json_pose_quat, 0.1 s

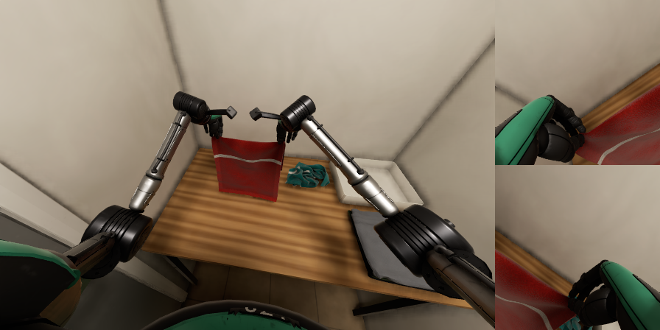R 623 -33 362, 16 1 -99, 99 0 16, 0, tips 18 42 123, 22 57 126, 5 55 125, -13 48 122, -28 51 109. L 625 206 359, 14 1 -99, -99 -1 -14, 0, tips 13 -43 122, 21 -56 126, 4 -55 125, -13 -49 121, -28 -51 109. Base. Head 9 43. Camera 112 12 720, 71 11 -70, 15 -99 0
{"right": {"position": [0.623, -0.033, 0.362], "rotation": [0.053, 0.704, 0.705, 0.057], "gripper": 0.000, "thumb": [0.018, 0.042, 0.123], "index": [0.022, 0.057, 0.126], "middle": [0.005, 0.055, 0.125], "ring": [-0.013, 0.048, 0.122], "little": [-0.028, 0.051, 0.109]}, "left": {"position": [0.625, 0.206, 0.359], "rotation": [0.054, -0.708, 0.703, -0.047], "gripper": 0.000, "thumb": [0.013, -0.043, 0.122], "index": [0.021, -0.056, 0.126], "middle": [0.004, -0.055, 0.125], "ring": [-0.013, -0.049, 0.121], "little": [-0.028, -0.051, 0.109]}, "base": [0.000, 0.000, 0.000], "head": [0.150, 0.751]}

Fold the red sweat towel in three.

{"right": {"position": [0.625, -0.034, 0.342], "rotation": [0.047, 0.705, 0.706, 0.050], "thumb": [0.021, 0.077, 0.103], "index": [0.019, 0.034, 0.115], "middle": [0.005, 0.043, 0.120], "ring": [-0.013, 0.049, 0.122]}, "left": {"position": [0.627, 0.206, 0.340], "rotation": [0.051, -0.708, 0.703, -0.043], "thumb": [0.020, -0.077, 0.102], "index": [0.019, -0.033, 0.114], "middle": [0.005, -0.043, 0.119]}, "head": [0.150, 0.753]}
